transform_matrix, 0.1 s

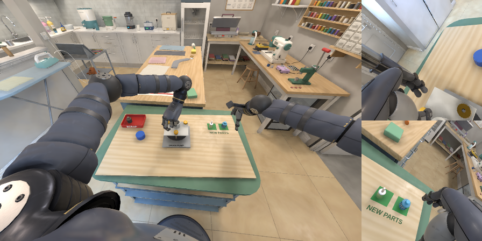R 671 -73 167, 0 -1 -100, 97 24 0, 96, tips 15 -12 123, 21 106 124, 4 106 125, -13 107 122, -28 104 102. L 502 242 171, 1 0 -100, 98 -20 1, 29, tips 14 -25 124, 24 -69 125, 6 -69 125, -10 -41 66, -21 -39 60. Base. Head 22 46. Camera 125 30 646, 65 26 -72, 38 -93 0
right matrix: -0.244 0.970 0.001 0.671 0.970 0.244 -0.005 -0.073 -0.005 0.000 -1.000 0.167; gripper: 0.096; thumb: 0.015 -0.012 0.123; index: 0.021 0.106 0.124; middle: 0.004 0.106 0.125; ring: -0.013 0.107 0.122; little: -0.028 0.104 0.102
left matrix: 0.201 0.980 0.007 0.502 0.980 -0.201 -0.001 0.242 0.000 0.007 -1.000 0.171; gripper: 0.029; thumb: 0.014 -0.025 0.124; index: 0.024 -0.069 0.125; middle: 0.006 -0.069 0.125; ring: -0.010 -0.041 0.066; little: -0.021 -0.039 0.060
base: 0.000 0.000 0.000
head: 0.385 0.799

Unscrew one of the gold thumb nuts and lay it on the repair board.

right matrix: -0.244 0.970 0.002 0.671 0.970 0.244 -0.005 -0.072 -0.005 0.000 -1.000 0.168
left matrix: 0.463 0.886 0.006 0.499 0.886 -0.463 -0.003 0.217 0.000 0.007 -1.000 0.168; thumb: 0.015 -0.025 0.124
